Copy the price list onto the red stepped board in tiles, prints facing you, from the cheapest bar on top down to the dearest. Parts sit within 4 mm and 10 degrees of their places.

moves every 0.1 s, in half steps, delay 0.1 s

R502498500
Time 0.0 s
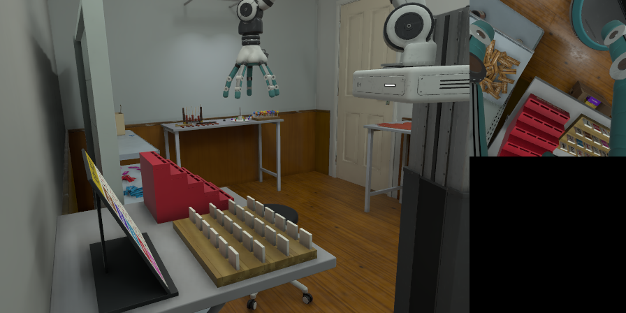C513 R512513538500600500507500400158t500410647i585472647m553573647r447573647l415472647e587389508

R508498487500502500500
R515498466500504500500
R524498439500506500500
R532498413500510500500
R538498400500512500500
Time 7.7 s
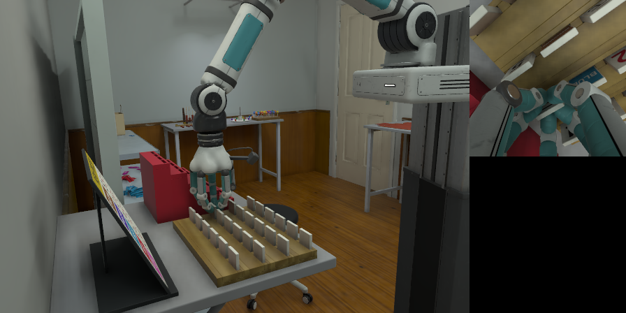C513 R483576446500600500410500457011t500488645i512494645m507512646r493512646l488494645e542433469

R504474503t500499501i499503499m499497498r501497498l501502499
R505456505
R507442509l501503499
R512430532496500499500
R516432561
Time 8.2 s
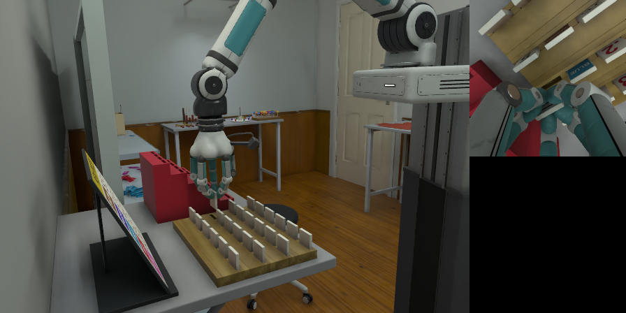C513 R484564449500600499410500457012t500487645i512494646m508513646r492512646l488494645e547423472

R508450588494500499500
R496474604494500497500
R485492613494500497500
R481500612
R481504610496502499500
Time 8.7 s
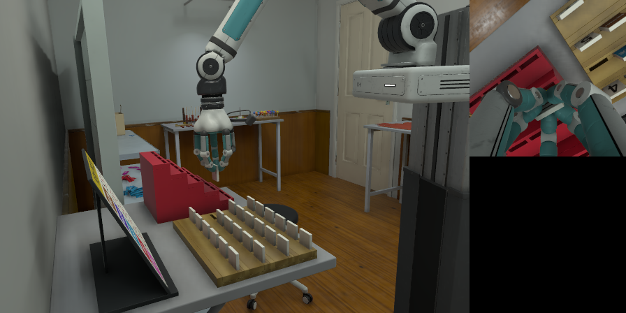C513 R483557472501600494410499457012t500487645i512494646m508513646r492512646l488494645e548417485

R483506611496502499500
R486512607496500499500
R485520597496500499500
R488530573496500499500
R494538548
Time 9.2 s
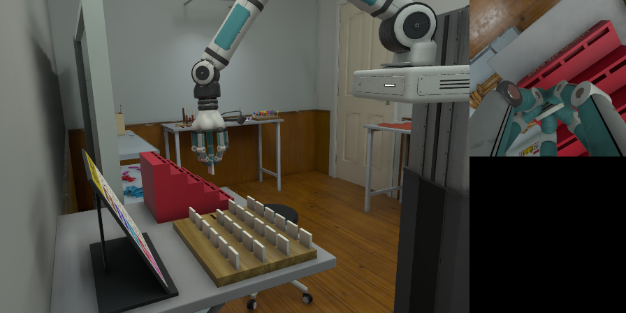C513 R478562501502599490410498457012t500487645i512494646m508513646r492512646l488494645e543422503

R499532522
R501522506500500500500
R502510500
hold
hold
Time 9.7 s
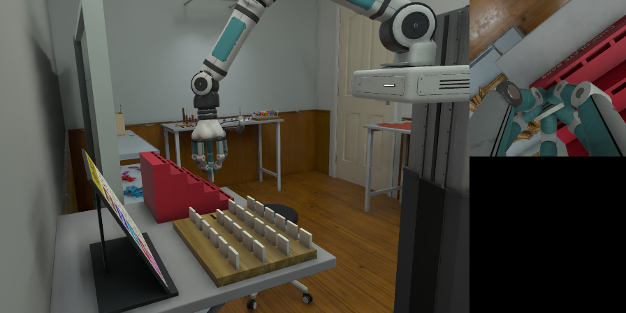C513 R478568504503599489410498457012t500487645i512494646m508513646r492512646l488494645e541427505

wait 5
R502500500
R502504502
R502508502
R501510504
R499508508
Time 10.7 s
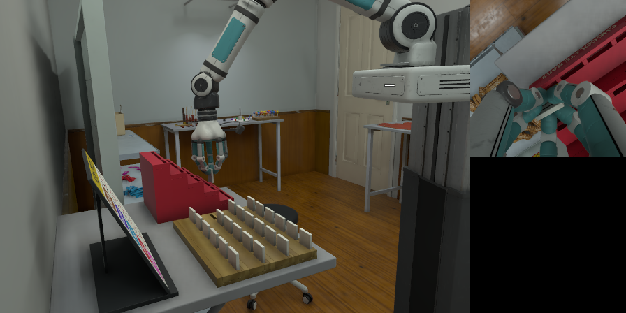C513 R477569504503599489410498457012t500487645i512494646m508513646r492512646l488494645e540428505

R499506510
R499506508
R504510501506500503500i498503499
R507512495511500506500
R507508491513500506500
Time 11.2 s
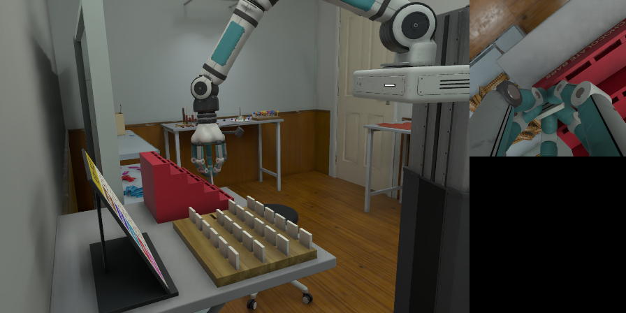C513 R477571505502600491410498457012t500487645i512494646m508512646r493512646l488494645e539429505

R505504491513500506500
hold
hold
hold
hold
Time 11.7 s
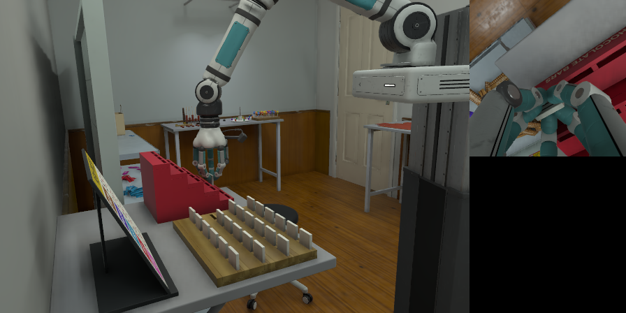C513 R478573504498600499410498457012t500487645i512494646m508513646r493512646l488494645e539428501

hold
hold
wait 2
R504500503t500499500i499503499m499497499r501497499l501502499
Rt500496501i503501500m501500500r498500500l497501500
Rt500492501i507500501m504504501r495504501l493500501
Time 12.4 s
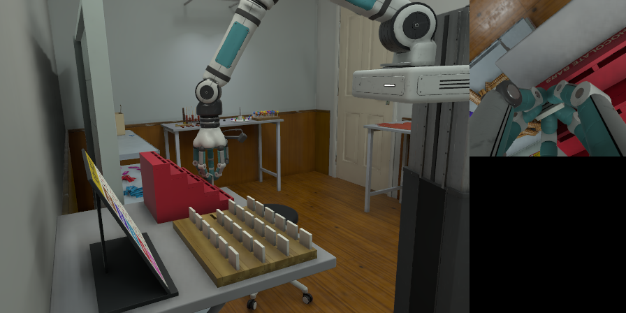C513 R478573504498600499410498457013t500486645i512494646m508513646r493513646l488494645e539428501

R504498501t500492501i509499501m505505501r494505501l491499501
Ri508499501m506505501r495505501l492499502
R504494503m503503500r497503500l495499501
R504484503t500499500i502500500m501501500r499501500l498500500
R502474500
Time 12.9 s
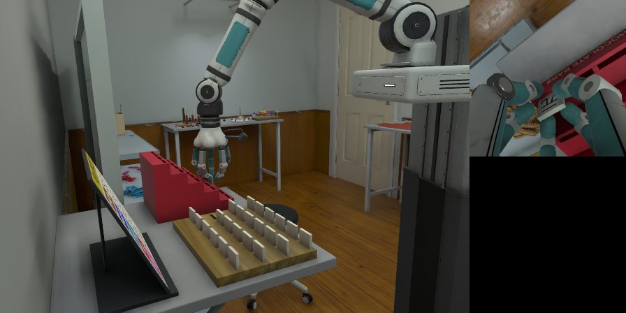C513 R478572504498600499410498457029t500478647i522493647m513518647r487518647l478493647e540427501

R503456496
R504442488
R506444456
R511458421
R512474399l501500500
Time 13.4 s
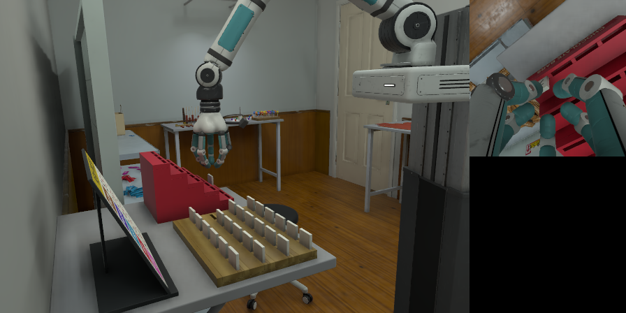C513 R479560497498600499410498457029t500478647i522493647m513518647r487518647l478493646e545420499

R512488393
R513496391
R513498391500500498500
R512498393
R512498393
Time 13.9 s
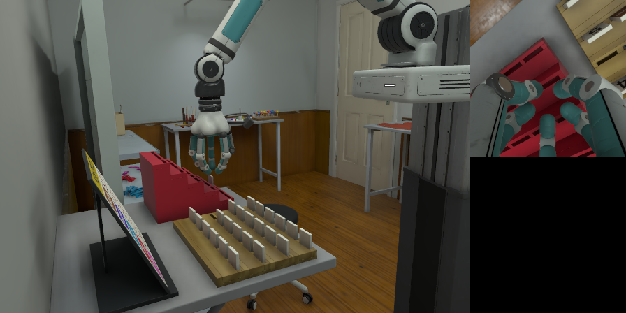C513 R482558468499600500410499457029t500478647i522493647m513518647r487518647l479493646e548418484

R513498391
R512498393
R510500392
R510504394
R503518402
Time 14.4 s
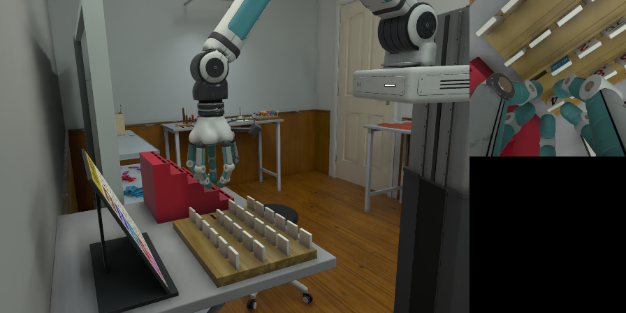C513 R485559435499600500410499457029t500478647i522493647m513518647r487518647l479493646e550423466

R496532413
R490542438
R486544466500500500500
R490534487
R496522497498500500500
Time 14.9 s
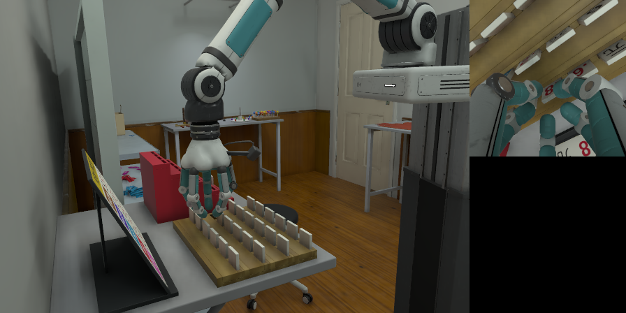C513 R482569420500600501410500457029t500478647i522493647m513518647r487518647l479493646e546436457

hold
R502502502
hold
R502498502
R502498502
R502506502
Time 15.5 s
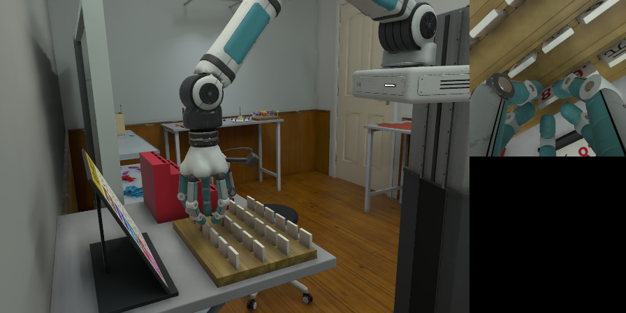C513 R482571420500600500410500457029t500478647i522493647m513518647r487518647l479493646e546437457

R502514502
R500518502
R500516502t500502500i498500500m499498500r501498500l501500500
R500512502t500505500i495501500m497496500r503496500l504502500
R500508502t500508500i492503500m495493500r505493500l508503500
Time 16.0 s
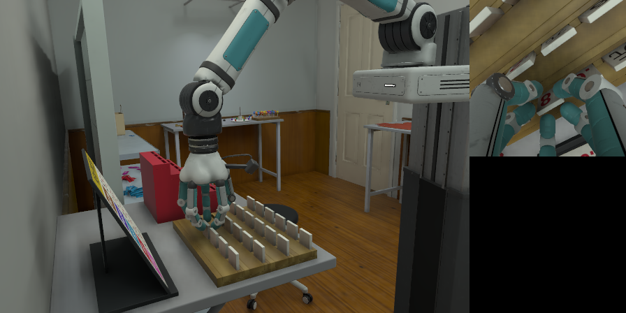C513 R481575420500600500410500457028t500478647i522493647m513518647r487518647l479493646e545440456

Rt500505500i495502500m497495500r503496500
Rt500505500i494502500m496495500r504495500
Rt500501500i497501499m498497499r502497499l502501499
Rt500503498i493503496m495494496r505494496l506503497
Rt500506496i490505493m493490493r507490493l510504494
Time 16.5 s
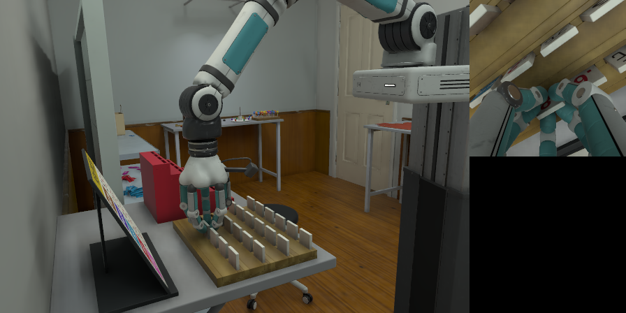C513 R481576420500600500410500457015t500486647i515494647m509513648r491513648l485494647e544441456

R502496500t500507496i489505493m493489492r507489492l512505493
R502486500t500503498i494504496m496493495r504493495l506504496
R504474503t500499501i498503499m499497498r501497498l501503499
R504456503
R503440504t500499500
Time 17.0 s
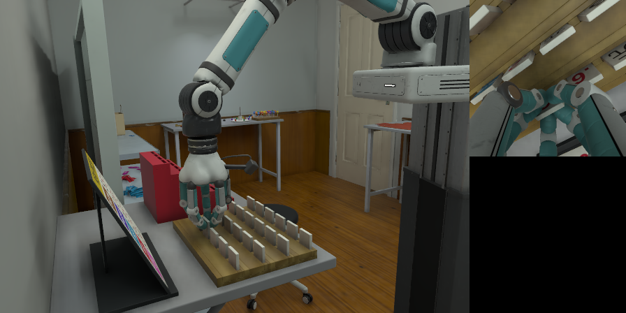C513 R481573419500600500410500457011t500488645i512494646m507512646r492512646l488494646e545439456

R500418514498500500500
R502410533
R502420561496500499500
R503444585496500497500
R502472603496500497500
